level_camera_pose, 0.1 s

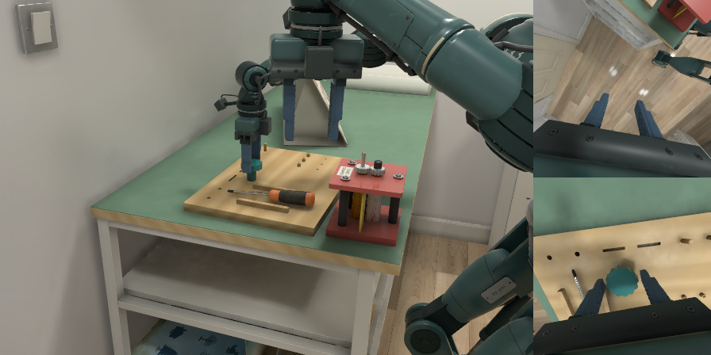R -30 446 1155, 0 100 0, 27 0 96, 62. L 61 203 647, 0 100 1, 100 0 5, 46. Base. Camera 1310, 1 39 92, 100 -1 0
R492612539500600500527500596062 L515551412500600501600500505046 B500500500

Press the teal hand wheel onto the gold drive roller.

R492612539500600500527500596041
